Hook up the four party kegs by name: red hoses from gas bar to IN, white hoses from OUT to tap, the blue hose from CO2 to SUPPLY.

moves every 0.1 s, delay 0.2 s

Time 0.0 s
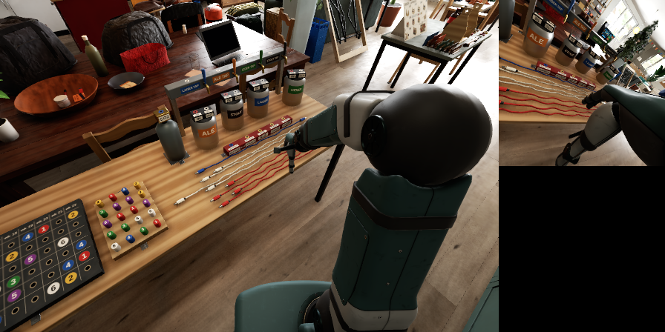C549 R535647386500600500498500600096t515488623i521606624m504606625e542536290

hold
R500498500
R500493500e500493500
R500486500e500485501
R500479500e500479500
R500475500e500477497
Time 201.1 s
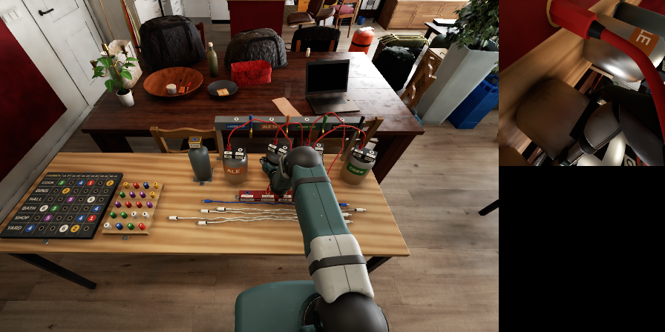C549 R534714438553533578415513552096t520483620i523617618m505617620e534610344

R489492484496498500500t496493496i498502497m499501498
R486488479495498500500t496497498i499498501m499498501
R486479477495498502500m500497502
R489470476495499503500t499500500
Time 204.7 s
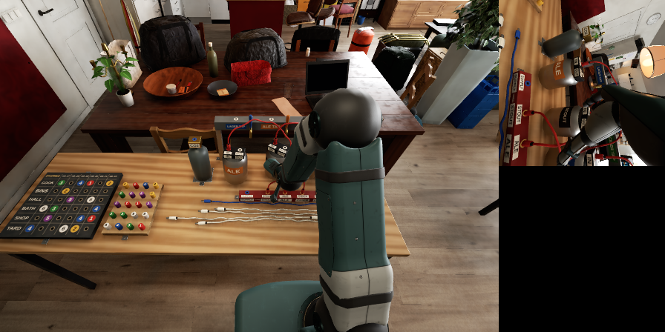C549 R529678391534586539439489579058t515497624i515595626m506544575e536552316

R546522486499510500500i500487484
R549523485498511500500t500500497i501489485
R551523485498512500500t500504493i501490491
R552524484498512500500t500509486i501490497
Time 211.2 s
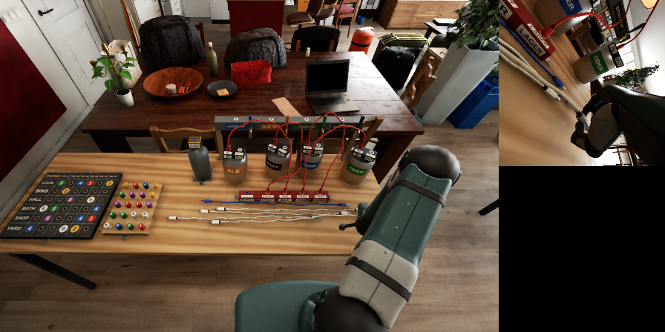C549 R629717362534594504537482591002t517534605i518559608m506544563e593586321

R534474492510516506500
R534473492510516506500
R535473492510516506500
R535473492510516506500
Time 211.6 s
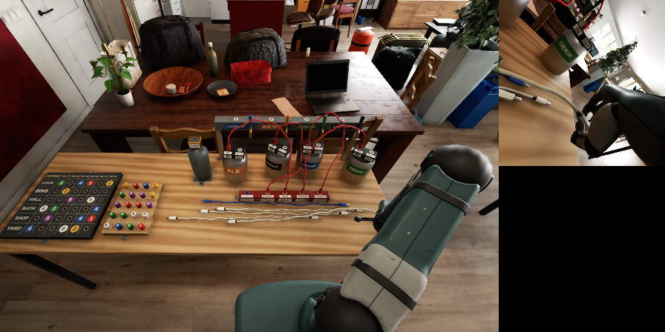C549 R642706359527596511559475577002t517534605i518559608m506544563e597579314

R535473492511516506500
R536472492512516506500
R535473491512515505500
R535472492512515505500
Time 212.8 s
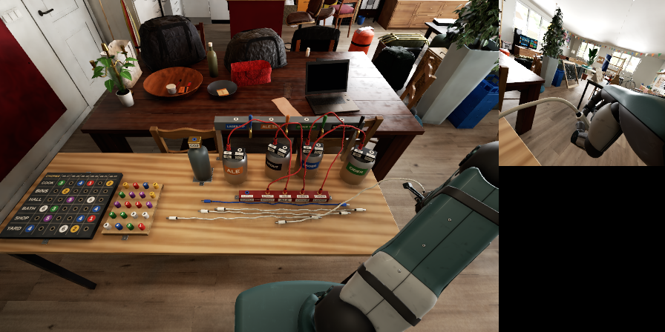C549 R659675370512583555594472521002t517534605i518559608m506544563e595565303

R469487545516501510500
R474490547516501511500
R480494549516502511500
R488499550516502512500
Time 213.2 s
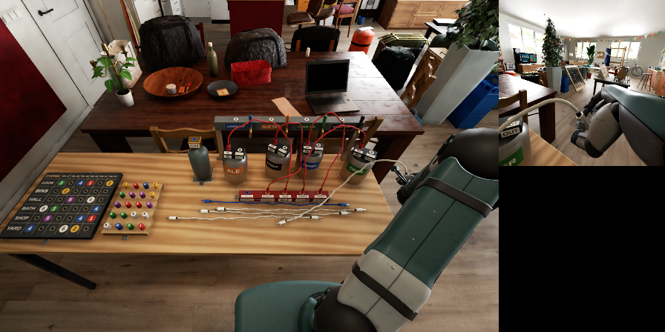C549 R647669390502569573597482515002t517534605i518559608m506544563e589565310

R496504551516503512500t503511495i502488493m500501499
R504508553516504512500t503514493i503486491
R510512553515504512500t504516491i504484489
R511513550513504512500t503519490i504482488
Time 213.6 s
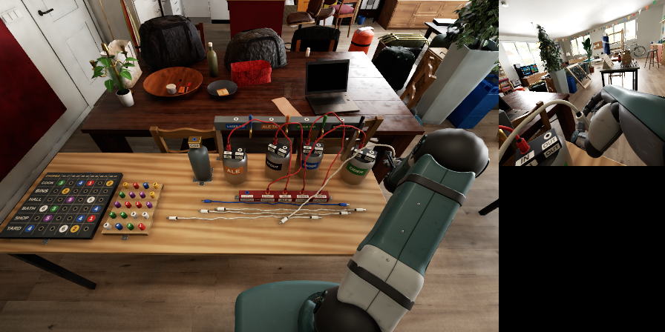C549 R645670409495553585599495509003t517534605i518559608m506545563e588575319

R507513546512503510500t504521488i505480486
R499512537508501507500t504523486i505478484
R491511527505499504500
R488507517502498501500t504522487
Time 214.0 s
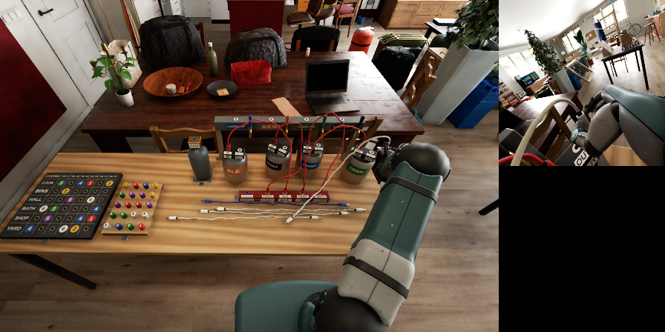C549 R647675429491538592599509506002t518535605i518559607m506545562e588592327

R489505510501498500500t504520488i505479485
R493503505t503517491i504482488m500500499
R497501502t502513494i503485491m500501498
Rt501509497i502489494
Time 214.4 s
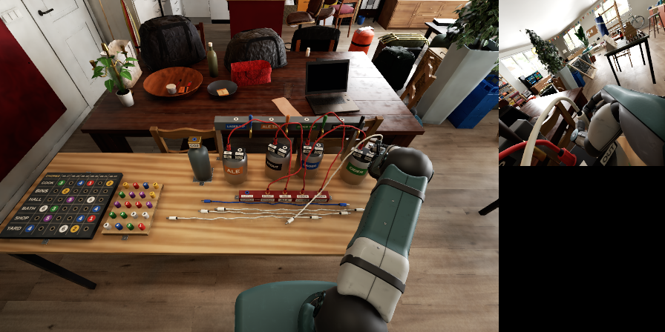C549 R643677434488535593599510509002t518535605i518559607m506545562e587596330

Rm501500500
Rt502509496m500499501
hold
hold
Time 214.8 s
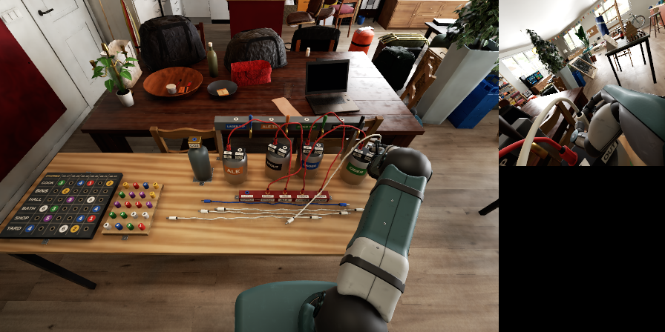C549 R643677434488535593599510509003t518534606i518559607m507546561e587596330

R503502500
R505504500
R504506500
R501506500
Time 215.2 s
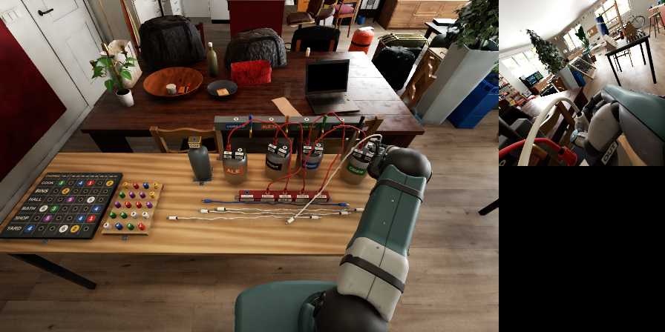C549 R644678434489535593599510508003t518534606i518559607m506545562e587597330

R500506500
R499505500
R499504499500499497500
R498502499500498494500
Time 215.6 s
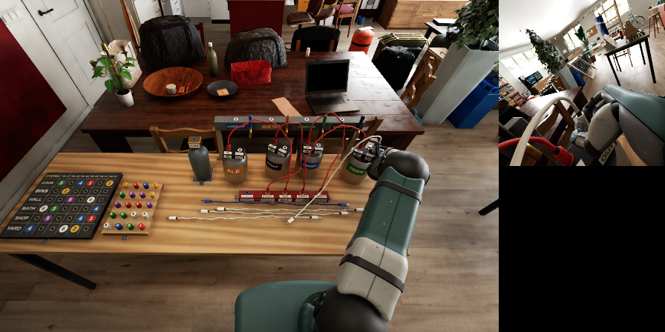C549 R644681434489535593599509509003t518534606i518559607m506545562e587599330

R497502500500498492500
R497502500500498492500
R498506500500499495500t501512494i502488493m500500501
R498510500t501514493i503486492
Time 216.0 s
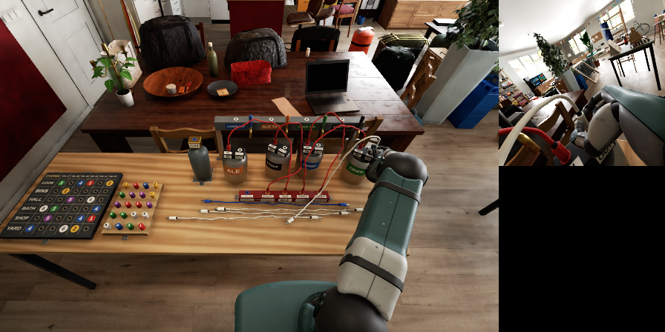C549 R643681434490536593599499511003t519534606i518559607m506545562e587601330

R499510500500500500500t501517491i503484490
Rt501519490i504482488
Rt502521488i504480486
Rt502522486i504478484
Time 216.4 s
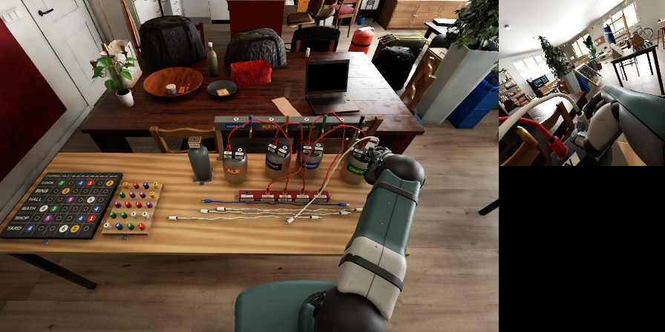C549 R643683434490536593599497512002t519535605i519559607m506545563e588603331

Rt502517491i503482489
R499502500t500506498i501493497
R499500499t500498500i500501500
R500497500t500496501i500503500
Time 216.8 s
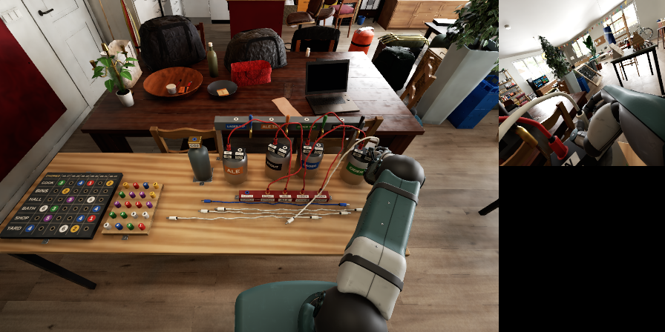C549 R643683434490536593599498512003t519534605i519559607m506545563e588603331

R500495500499500501500t500496500i500503500
R500489500
R500485500499500501500i500502500
R500487500t499500500i499502500m500499505
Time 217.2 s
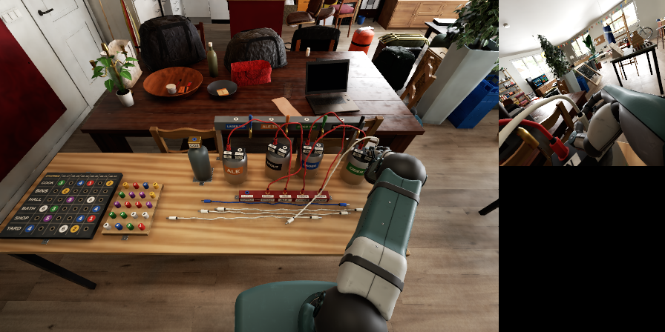C549 R643680434490537592599499512008t519530605i519563608m506545563e587600330

R500492500499500501500t499500501m500499506
Rt499499501m500500506
Rt499499501m500500506
Rm500500505
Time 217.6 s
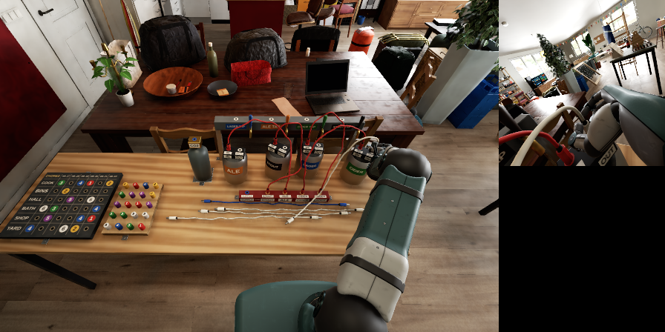C549 R643677434489538592599500512009t518530606i518564608m506544568e587597330

Rm500499504
Rt500505500i500495500
R500501499
R500501498i500495500m500500501
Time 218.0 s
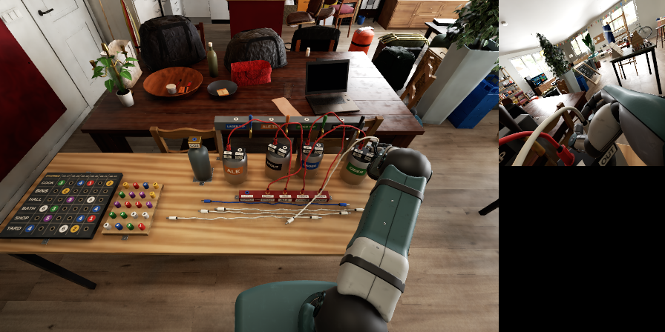C549 R643677434489538592599500512008t518530606i518564608m506544573e587597330

Rt500502500i501495500
Ri501495500
R500501500t500502500i501495500
Rt500502500i500495500
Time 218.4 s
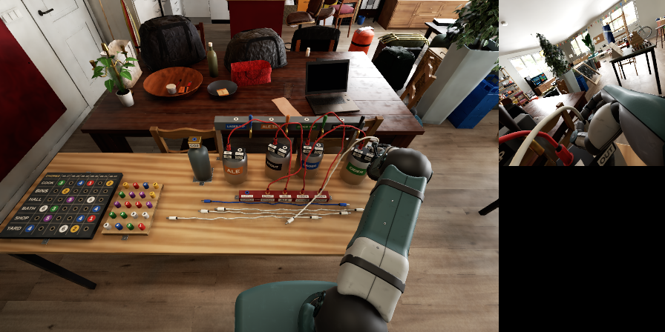C549 R643677434489538592599500512001t518535606i519557608m506543574e587597330

Rt500499500i500499500
Rt501509495i502491494m500500498
Rt502519488i504482487m500500497
R500501500t504525482i505477481m500500497
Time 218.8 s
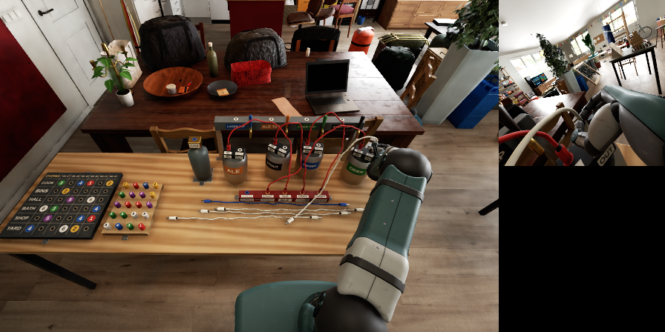C549 R643678434489538592599500512000t518536606i520553607m506544573e587597330

R500503500t503524483i504478482m500500497
R500505500t502521487i504481486m500500497
R499509500t502520488i504482488m500500497
R498514501t502522486i504480486m500500497
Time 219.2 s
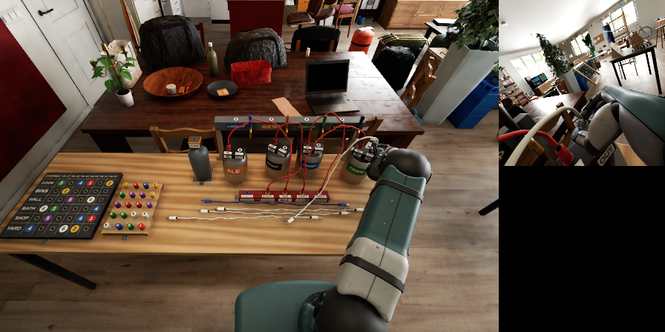C549 R643678434489538592599500512000t519537605i519553607m506544570e587597330

R497521502t503524483i505478483m500500497
R497527503t503524484m500500497
R498526501i505478484m500500497
R498523499m500500497
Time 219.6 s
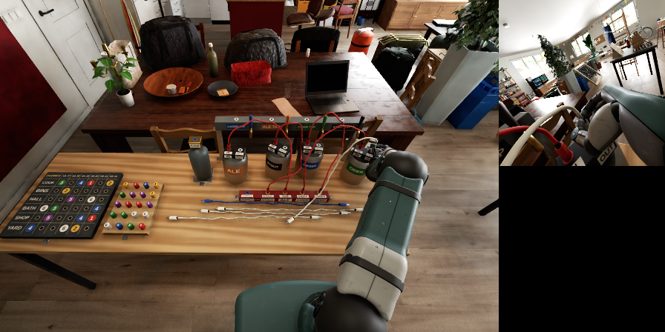C549 R643680436489537592599498512000t519537604i520553606m507544566e588601332

R498514498m500501498
R500508498
R500507498
hold
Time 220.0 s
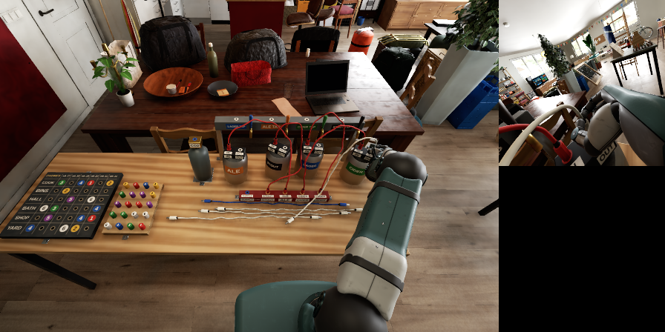C549 R643680435489538592599499512000t519537605i519553606m507544563e587600331

R499508499
hold
R499507499
R500502499t501517490i503485490m500500502
R501497500t500504498i500499498m500500504
R501497500t499494501i498510501m500499509
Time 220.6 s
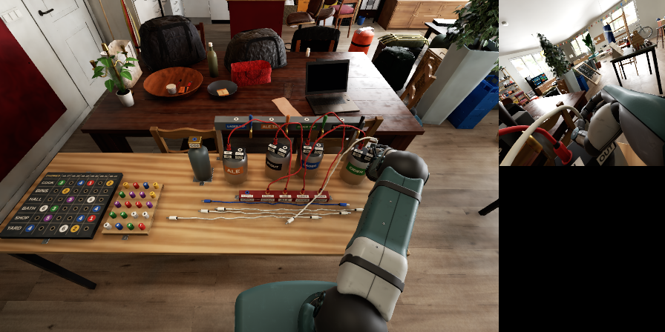C549 R643679434489538592599500512000t518537605i519553607m507544564e587599330

Rt499492502i498512501
R500498500t500491502i499511501
Rt500495500i500504500m500500502
R500500499t500496500i500503500m500500502
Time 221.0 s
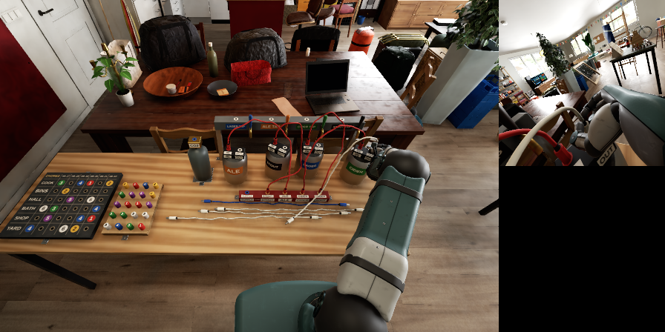C549 R643679434489538592599500512009t517530607i518564608m507543572e587598330

R501498493500501500500t500498499
R502496484
R498493471497501497500
R491491462493499493500
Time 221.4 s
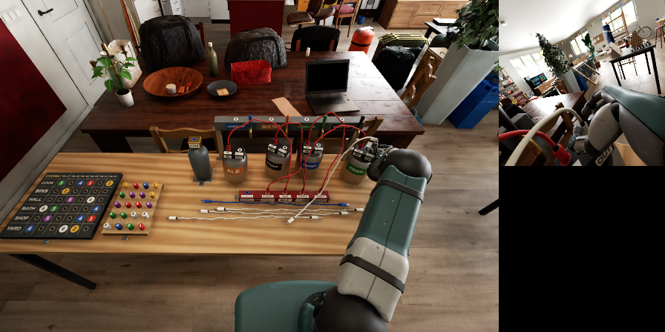C549 R643678430491538592599499510014t518527606i518567608m507543574e588595329

R483492459489497490500
R477494460487495489500
R475495462486494488500
R474495463485493488500
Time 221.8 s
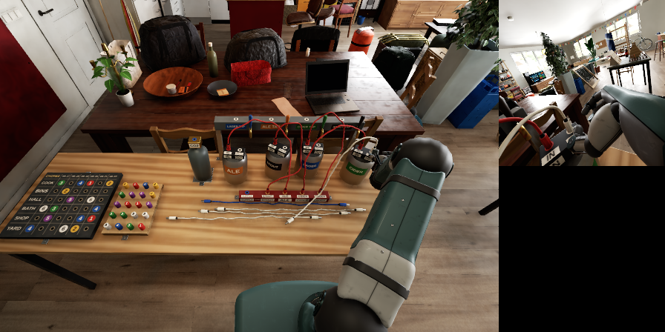C549 R637675412493553584598488516014t518526606i518567608m507543574e586581324

R473495463485492488500
R473495463485492488500
R473496465486491488500
R473498467486491488500
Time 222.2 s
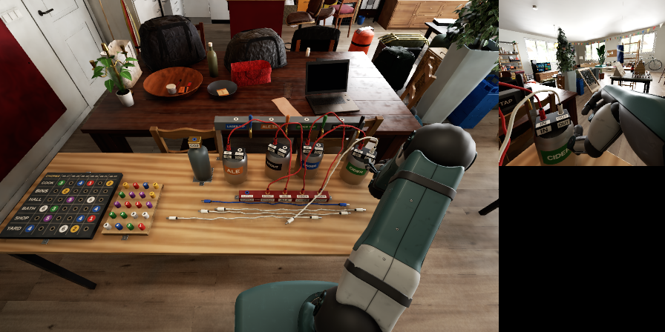C549 R628674398495569573593477528014t518526606i518567608m507543574e582568317

R472501470486490488500
R471504474487489489500
R470508479487488489500
R469511484488488490500
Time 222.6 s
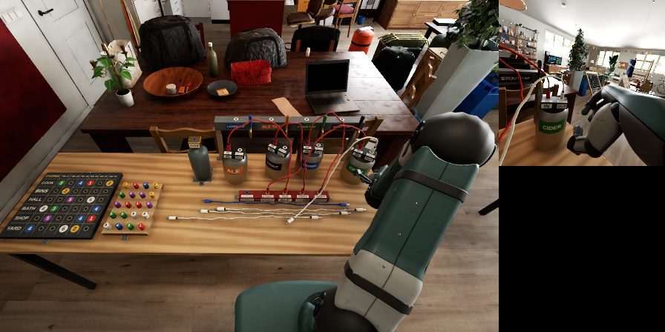C549 R617674384499582558583468546014t518526606i518567608m507543574e578559313

R468514488489487490500
R468516491489487490500
R468518494489486490500
R469519496490486491500
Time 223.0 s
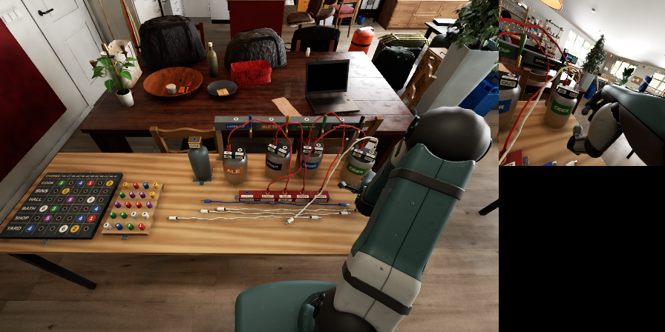C549 R604680378503590544568466565014t518526606i518567608m507543574e574558314

R468520496491485491500
R468520496491485490500
R468520497491485490500
R469520497492485491500
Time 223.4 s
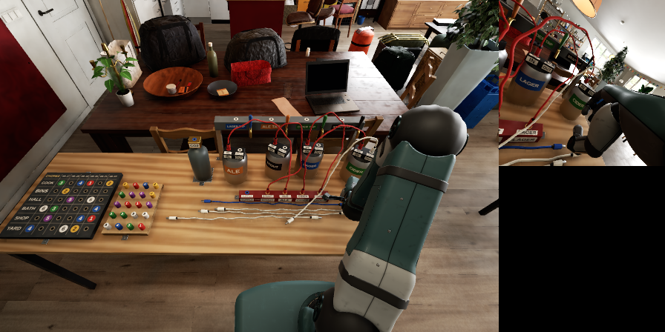C549 R590689375510595531544468584014t518526606i518567608m507543574e570561319

R469519497492485491500
R469519496493484491500
R469519496493484490500
R470519496493484491500
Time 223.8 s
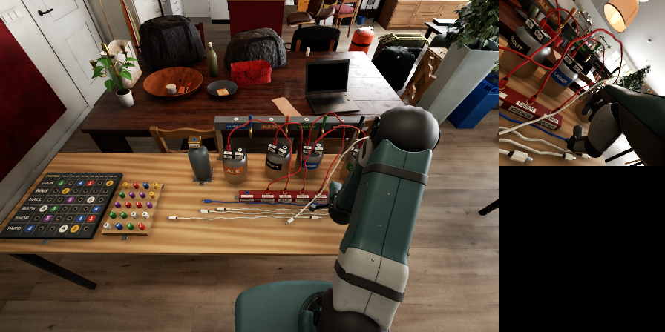C549 R578697373517596523520473594014t518526606i518567608m507543574e565566324

R470519496494484491500
R470519496494484491500
R470518496494483491500
R471518496495483491500
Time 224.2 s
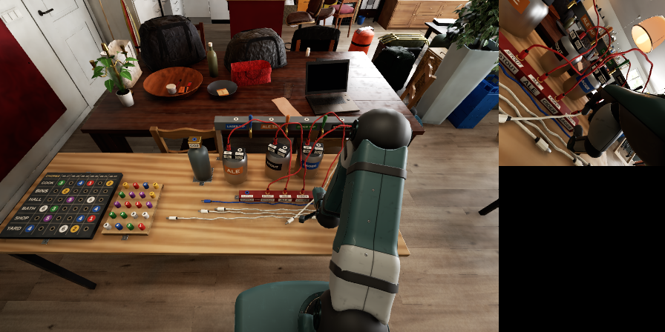C549 R568704371524595520498480598014t518526606i518567608m507543574e559571330

R471518495495483491500
R472520495496484491500
R474524496496485492500
R477528497497487493500
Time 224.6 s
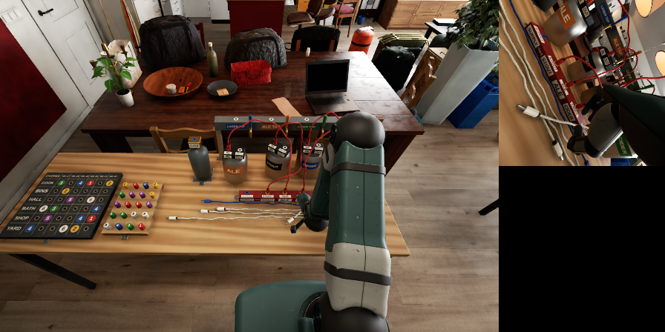C549 R556713369533592520469490595014t518526606i518567608m507543574e552577335

R483531498498490495500
R489532498499494497500
R495528499499497499500
R498520500
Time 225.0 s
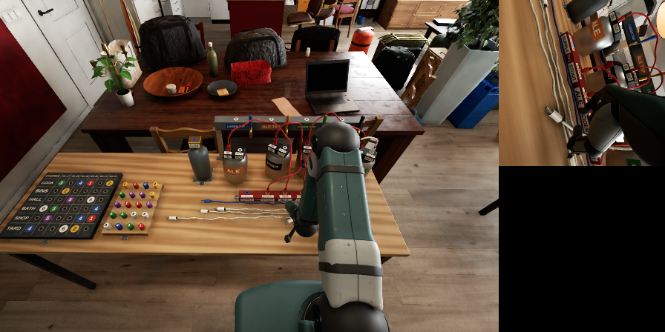C549 R550725368537590522458495590014t518526606i518567608m507543574e547589340

R499511500
hold
hold
hold
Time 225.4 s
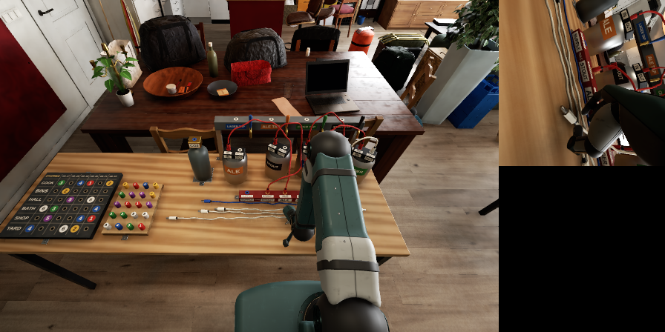C549 R550730368537590522457496590014t518526606i518567608m507543574e546595342

R498508503t500501500i500498499
R497515505500499500500t500504499i501495498m500500498
R498514504t500502500i500498499m499500500
R500508500t500500501i500501501m500500501
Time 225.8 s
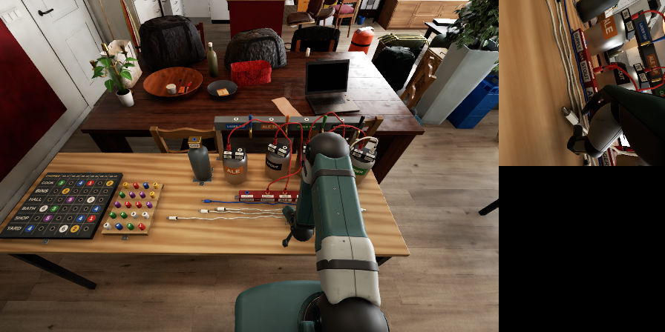C549 R549734369537590522456496590010t518528606i518564607m507544573e546598343

R505503491500501500500i499502501
R508502484500502500500
R505504489
R501506498
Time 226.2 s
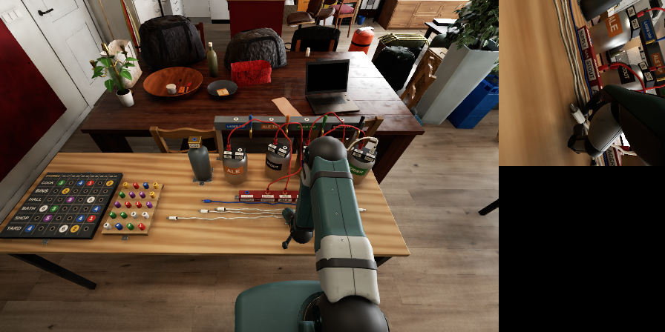C549 R551736366537590522457496590012t518528607i517566608m507543574e547600343

R499504503
hold
hold
hold
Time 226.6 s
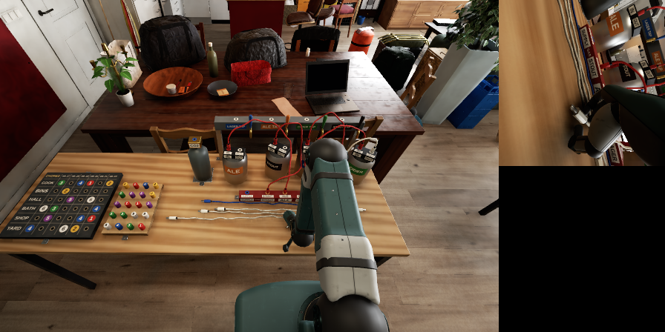C549 R551737366537590522458496591012t517528606i517566607m507543574e547602344

Rt501505500i501495500
hold
hold
Ri500495500
Ri500495500
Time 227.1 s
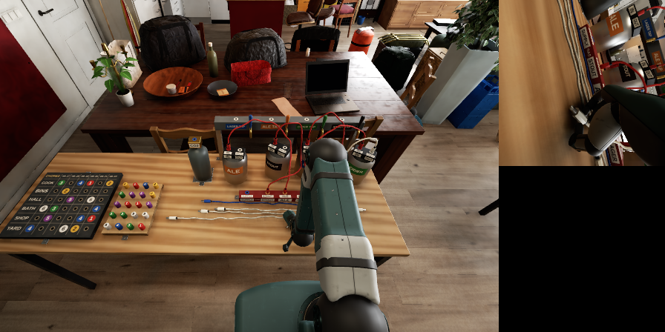C549 R551737366537590522458496591006t518532606i518563608m507543574e547602344

Rt500498500i500499500
Rt501508496i502490495m500500498
Rt502518490i504481488m500500497
Rt503525485i505476483m500500497
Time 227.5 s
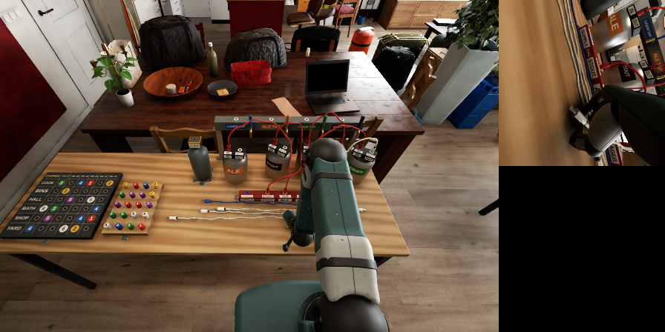C549 R551737366537590522458495591005t518532606i518561608m507543574e547602344

Ri505477484m500500497
R501499499m500500497
R501494499m500500497
R501490500t503522487m500500497
